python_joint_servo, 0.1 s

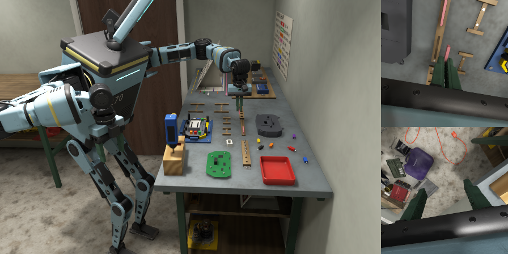R joints 126 84 -91 131 -83 96 -123, 352 -376 144, 1 0 -100, 17 99 0, 70. L joints 124 38 -105 78 -82 82 -32, 598 273 90, 0 0 -100, -94 -34 -1, 4. Torso joints 418. Base. Camera 988 -999 650, -42 79 -44, 89 44 -4
right.servo_j([2.206, 1.471, -1.589, 2.288, -1.445, 1.681, -2.147])
right.gripper.move(0.070)
left.servo_j([2.164, 0.669, -1.831, 1.354, -1.425, 1.433, -0.563])
left.gripper.move(0.004)
torso.move(0.418)
base.move(0.000, 0.000, 0.000)

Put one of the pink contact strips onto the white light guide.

left.servo_j([2.193, 0.696, -1.822, 1.532, -1.432, 1.441, -0.414])
left.gripper.move(0.000)
